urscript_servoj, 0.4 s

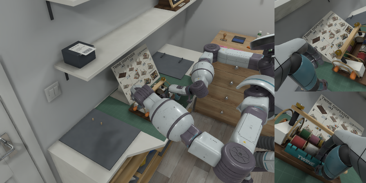R joints 120 -4 -95 114 27 -105 101, 574 310 62, 35 4 -93, 92 15 36, 12, tips 22 41 153, 34 74 154, 9 74 154. L joints 109 107 -65 109 120 -49 -29, 580 600 213, 23 -10 -97, -87 41 -25, 45, tips 21 -25 153, 34 -91 155, 9 -91 154. Torso joints 289. Base. Camera -92 1229 1034, 57 -53 -63, -69 -73 -1
servoj([2.0955, -0.0660, -1.6542, 1.9905, 0.4730, -1.8411, 1.7667]) # right
rq_move(229) # right
set_thumb([0.022, 0.041, 0.153]) # right
set_index([0.034, 0.074, 0.154]) # right
set_middle([0.009, 0.074, 0.154]) # right
servoj([1.8942, 1.8695, -1.1299, 1.8997, 2.0917, -0.8598, -0.5123]) # left
rq_move(158) # left
set_thumb([0.021, -0.025, 0.153]) # left
set_index([0.034, -0.091, 0.155]) # left
set_middle([0.009, -0.091, 0.154]) # left
set_torso([0.289])
set_base([0.000, 0.000, 0.0000])

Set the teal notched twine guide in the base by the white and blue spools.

servoj([2.1005, -0.0667, -1.6424, 1.9942, 0.4803, -1.8483, 1.7606]) # right
rq_move(228) # right
set_thumb([0.022, 0.040, 0.153]) # right
set_index([0.034, 0.073, 0.154]) # right
rq_move(157) # left
set_thumb([0.021, -0.026, 0.153]) # left
set_base([0.000, 0.000, 0.0001])
